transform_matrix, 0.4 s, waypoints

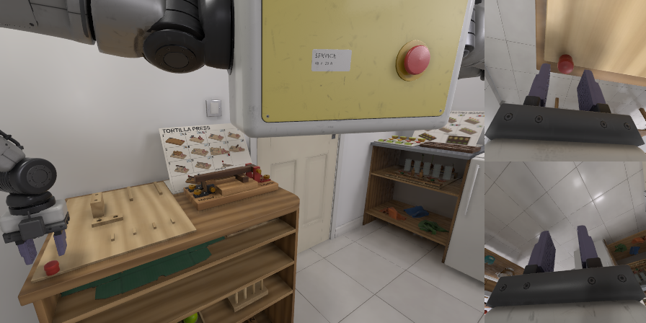R 390 -381 277, 1 0 -100, 100 -6 1, 35. L 128 558 64, 0 0 -100, 37 -93 0, 42. Base. Camera -349 197 367, 95 -15 -26, -16 -99 -2
right matrix: 0.061 0.998 0.006 0.390 0.998 -0.061 0.001 -0.381 0.002 0.006 -1.000 0.277; gripper: 0.035
left matrix: 0.931 0.366 -0.002 0.128 0.366 -0.931 0.004 0.558 -0.001 -0.005 -1.000 0.064; gripper: 0.042
base: 0.000 0.000 0.000

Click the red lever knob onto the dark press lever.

left matrix: 0.931 0.366 -0.002 0.128 0.366 -0.931 0.005 0.558 0.000 -0.005 -1.000 0.025
